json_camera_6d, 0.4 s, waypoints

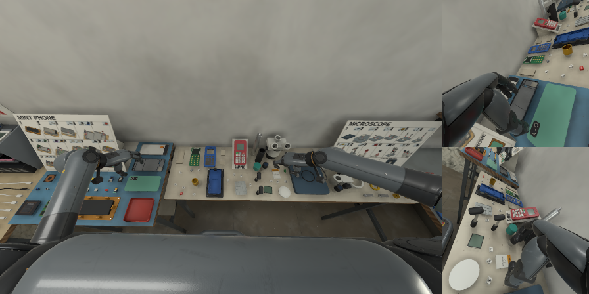R 309 111 719, -1 57 82, -85 -44 29, 27, tips 17 16 108, 27 76 109, 6 44 75, -13 40 67. L -413 94 687, 0 55 83, -57 68 -45, 66, tips 17 -5 124, 27 -88 125, 6 -88 125, -13 -41 67. Base. Camera 758, 0 -56 -83
{"right": {"position": [0.309, 0.111, 0.719], "rotation": [-0.527, 0.696, -0.487, -0.849, -0.441, 0.289], "gripper": 0.027, "thumb": [0.017, 0.016, 0.108], "index": [0.027, 0.076, 0.109], "middle": [0.006, 0.044, 0.075], "ring": [-0.013, 0.040, 0.067]}, "left": {"position": [-0.413, 0.094, 0.687], "rotation": [0.818, 0.480, -0.317, -0.575, 0.680, -0.454], "gripper": 0.066, "thumb": [0.017, -0.005, 0.124], "index": [0.027, -0.088, 0.125], "middle": [0.006, -0.088, 0.125], "ring": [-0.013, -0.041, 0.067]}, "base": [0.000, 0.000, 0.000]}

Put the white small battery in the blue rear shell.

{"right": {"position": [0.307, 0.143, 0.797], "rotation": [-0.086, 0.816, -0.572, -0.996, -0.073, 0.045], "gripper": 0.028, "thumb": [0.017, 0.016, 0.108], "index": [0.026, 0.076, 0.109], "middle": [0.006, 0.044, 0.075], "ring": [-0.013, 0.040, 0.067]}, "left": {"position": [-0.412, 0.094, 0.687], "rotation": [0.818, 0.479, -0.318, -0.575, 0.680, -0.454], "gripper": 0.067, "thumb": [0.017, -0.005, 0.124], "index": [0.027, -0.087, 0.125], "middle": [0.006, -0.088, 0.125], "ring": [-0.013, -0.041, 0.067]}, "base": [0.000, 0.000, 0.000]}
